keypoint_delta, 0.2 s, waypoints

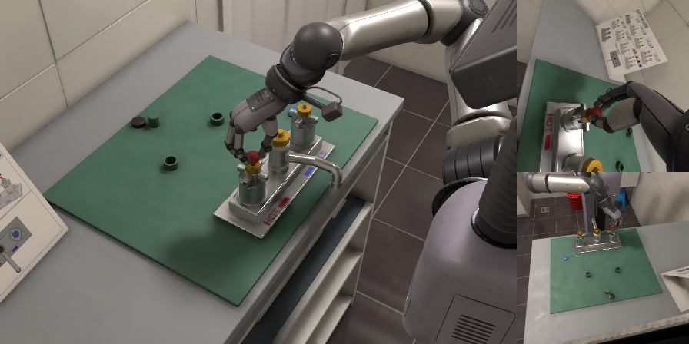R -1 670 705, 0 100 0, -96 0 -28, 14, tips 13 25 104, 20 51 105, 5 52 105, -9 36 47. Camera 815, 1 71 70, 100 -1 0

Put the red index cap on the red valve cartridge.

R499508500487501496514501503t502522492i498491497m500489495r500500500
